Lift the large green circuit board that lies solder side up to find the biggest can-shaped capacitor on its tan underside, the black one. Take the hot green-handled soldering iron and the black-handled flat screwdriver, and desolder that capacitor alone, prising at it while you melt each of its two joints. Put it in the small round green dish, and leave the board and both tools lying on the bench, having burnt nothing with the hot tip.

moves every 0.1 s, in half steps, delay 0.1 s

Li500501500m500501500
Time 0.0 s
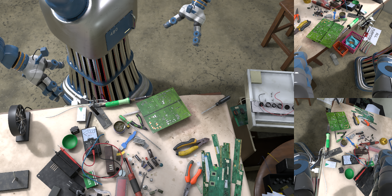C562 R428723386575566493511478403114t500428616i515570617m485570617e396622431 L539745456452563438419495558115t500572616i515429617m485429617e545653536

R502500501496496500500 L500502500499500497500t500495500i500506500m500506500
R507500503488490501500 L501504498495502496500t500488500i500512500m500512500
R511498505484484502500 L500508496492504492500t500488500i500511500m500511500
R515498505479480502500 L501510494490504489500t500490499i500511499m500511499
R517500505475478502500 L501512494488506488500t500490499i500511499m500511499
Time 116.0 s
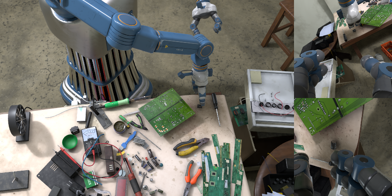C562 R559781410510595469495531595040t500428616i514491605m484490607e483699418 L569760473512537408409542505060t500542616i516460617m485460617e533714590

R507546484501500503500e510544522
R505546483501500503500e509548524
R502538486501500503500 L500498500
R501528492
R502524495
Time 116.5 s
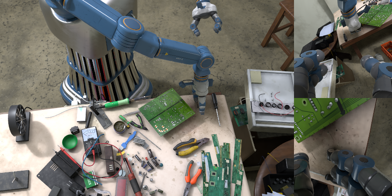C562 R561793405507595471494530595040t500428616i514491605m484490607e486710424 L569760473512537408409542505060t500542616i516460617m485460617e534714590

R500522496
R499512497500500500500
hold
hold
hold
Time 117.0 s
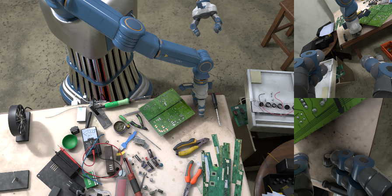C562 R561797405507595471494530595040t500428616i514491605m484490607e487713427 L569760473512537408409542505060t500542616i516460617m485460617e534714590

hold
Rt500497498
Rt500504502
Rt500510504
hold
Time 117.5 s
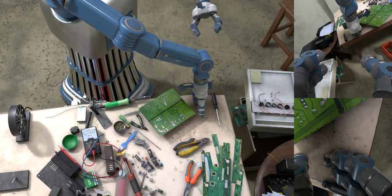C562 R561797405507595471494530595039t500429616i514491605m484490607e487713427 L569760473512537408409542505060t500542616i516460617m485460617e534714590

Rt500510504
Rt500510503
Rt500510503
Rt500510502
Rt500510502
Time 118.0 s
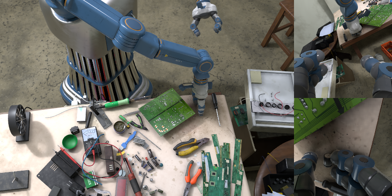C562 R561797405507595471494530595024t500444621i514491605m484490607e487713427 L569760473512537408409542505060t500542616i516460617m485460617e534714590

Rt500511501
Rt500511501
Rt500511500
Rt500511500
R499504502496500500500t500511500
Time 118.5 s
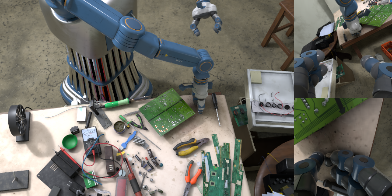C562 R561796404507595470494530595012t500456623i514491605m484490607e487713426 L569760473512537408409542505060t500542616i516460617m485460617e534714590

R499506502489500500500t500510499
R499506502485500500500t500510499m501500500
R500506500485500500500t500510499m501500499
R500506500487500501500t500510499
R500506500487500501500t500510498m501498497
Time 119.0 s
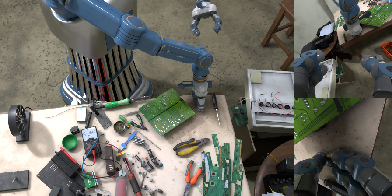C562 R561797404507591459495542591007t500461623i515492606m485491607e488713428 L569760473512537408409542505060t500542616i516460617m485460617e534714590

Rm502496496
Rm502496497
Rt500509499m501497498
hold
hold
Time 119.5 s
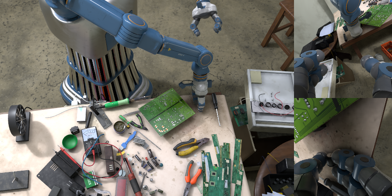C562 R561797404507589454494546589007t500462622i515492607m485492608e489713430 L569760473512537408409542505060t500542616i516460617m485460617e534714590

R498484499
R496464498
R491454496
R480450496e482458457
R461446489m501496496
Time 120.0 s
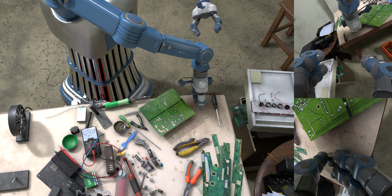C562 R559789404507589454494546589007t500463622i515494608m485492609e487707425 L569760473512537408409542505060t500542616i516460617m485460617e534714590

R440442482
R426438478
R418436477502500501500
R412444476504498502500e426434439
R407454474507498503500e417446441
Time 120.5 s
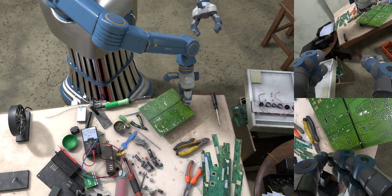C562 R541772399507589455494545589007t500463622i515494608m485492609e474688408 L569760473512537408409542505060t500542616i516460617m485460617e534714590

R401468472512498503500
R399480471514496504500
R397488472515496505500
R397490470515496505500e404468469
R397494470515496505500e404474475
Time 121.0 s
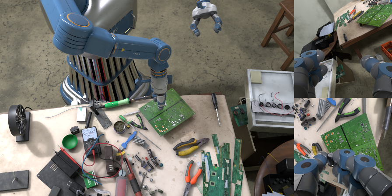C562 R513766391506594466490535593007t500463622i515494608m485492609e449674394 L569760473512537408409542505060t500542616i516460617m485460617e534714590

R397494470515496505500e404470484
R397492470515494505500e407470492
R398492473515494505500e407470498
R397492472516496503500
R397494470515496505500
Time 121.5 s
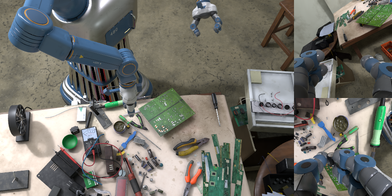C562 R484764383504598480484520597007t500463622i515494608m485492609e422665390 L569760473512537408409542505060t500542616i516460617m485460617e534714590

R397498470514496504500
R399504471512496503500e421484515
R399510471510498502500e426494515
R399516471505498502500e434496517
R398524473504498502500
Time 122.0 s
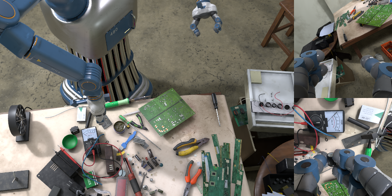C562 R456765374502600492481509598007t500463622i515494608m485492609e400660394 L569760473512537408409542505060t500542616i516460617m485460617e534714590

R402530474
R407532472
R415530475
R433524483
R453516488
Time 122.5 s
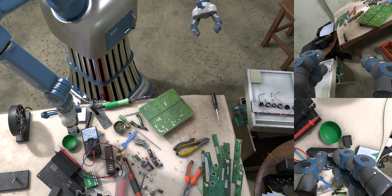C562 R430773367502600493480507598007t500463622i515494608m485492609e386661399 L569760473512537408409542505060t500542616i516460617m485460617e534714590

R475508491
hold
R500500500
hold
R500504500e496508498
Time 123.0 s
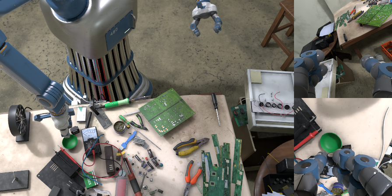C562 R426775366502600493480507598007t500463622i515494608m485492609e383662400 L569760473512537408409542505060t500542616i516460617m485460617e534714590

R502522496e497524492
R501542492e503538484
R500548489e505540483
R500544491e505540485
R501534494e503534488
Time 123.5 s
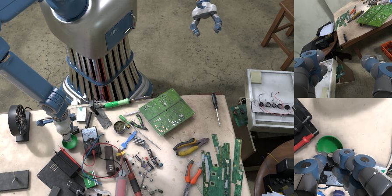C562 R426784364501600493480507598007t500463622i515494608m485492609e383670397 L569760473512537408409542505060t500542616i516460617m485460617e534714590

R501522498
R500520500
R500518500
R500510500
hold
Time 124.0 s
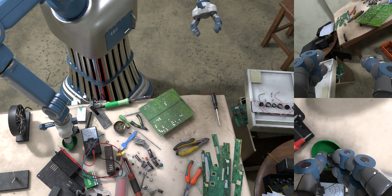C562 R426790364502600493480507598007t500463622i515494608m485492609e383676394 L569760473512537408409542505060t500542616i516460617m485460617e534714590

hold
hold
hold
Rt500497499i500501500m500501500
Ri500501500m500501500
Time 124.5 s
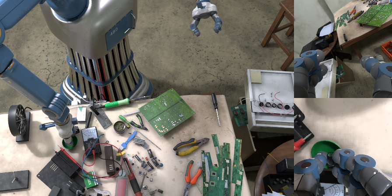C562 R426790364502600493480507598007t500463622i515494608m485492609e384676394 L569760473512537408409542505060t500542616i516460617m485460617e534714590

Rt500497499i500499500m500499500
Rt500497499
Rt500497499i500499500m500499500
Rt500497499
Rt500497499
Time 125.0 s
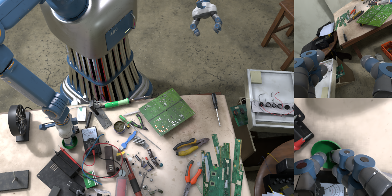C562 R426790364502600493480507598012t500458621i515493608m485492609e384676394 L569760473512537408409542505060t500542616i516460617m485460617e534714590

Rt500497499
Rt500497499
Rt500497499
Rt500497499
Rt500497498
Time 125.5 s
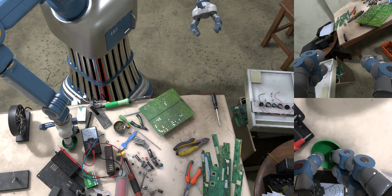C562 R426790364502600493480507598016t500454620i515493608m485492609e384676394 L569760473512537408409542505060t500542616i516460617m485460617e534714590

R500496500t500497498
R500478500
R499458502t500500499
R498444504t500502499
R498440505t500502499
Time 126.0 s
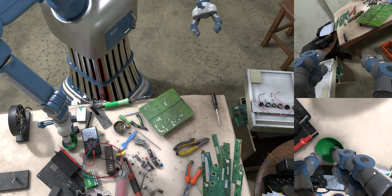C562 R426784364502600493480508598018t500452617i515493608m485492609e383672396 L569760473512537408409542505060t500542616i516460617m485460617e534714590

R499446506t500502499e494460519
R499458506t500502499e493470516
R498476504e496484509
hold
hold
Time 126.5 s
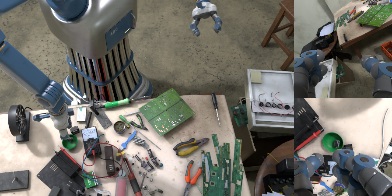C562 R426773365502600493480508598015t500455616i515493608m485492609e382662400 L569760473512537408409542505060t500542616i516460617m485460617e534714590

hold
R497482507492500499500t500511500i500510505m500509504
R493460516484500497500t500507500i500532510m500529509
R489444526477500497500t500500499i500547509m500545509
R486434531474500495500t500490499i500544506m500548505
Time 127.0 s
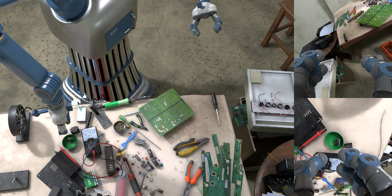C562 R425767367503599484480516597022t500462616i515508614m485505614e382656403 L569760473512537408409542505060t500542616i516460617m485460617e534714590

R488432532472500494500t500485500i500537501m500541501e497424562
R489436530475500493500t500485500i500525499m500528499e492438562
R489450524480500496500i500517499m500518499
R493466516485500495500
R497482507
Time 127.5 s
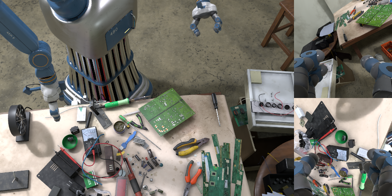C562 R422750375507592462481539590085t500445616i515552618m485552618e382637419 L569760473512537408409542505060t500542616i516460617m485460617e534714590

R499494502498500499500
hold
hold
hold
hold
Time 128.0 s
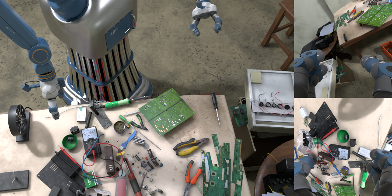C562 R421749376508591460482541589089t500443616i515555618m485555618e382635421 L569760473512537408409542505060t500542616i516460617m485460617e534714590

hold
hold
hold
hold
hold
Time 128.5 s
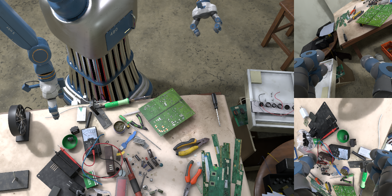C562 R421749376508591460482541589089t500443616i515555618m485555618e382635421 L569760473512537408409542505060t500542616i516460617m485460617e534714590

hold
hold
hold
hold
hold
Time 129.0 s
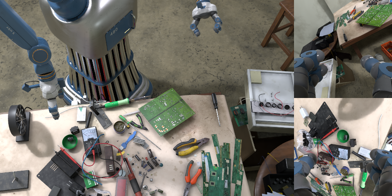C562 R421749376508591460482541589089t500443616i515555618m485555618e382635421 L569760473512537408409542505060t500542616i516460617m485460617e534714590

done
